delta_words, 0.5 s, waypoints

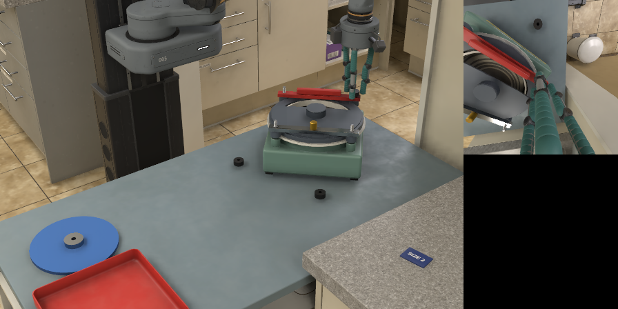R 303 845 1667, -1 100 0, 35 0 94, 34. Base. Camera 993, -2 53 85, 100 3 0

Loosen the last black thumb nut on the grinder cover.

R right 1 down 1 tipaway 0 close 15
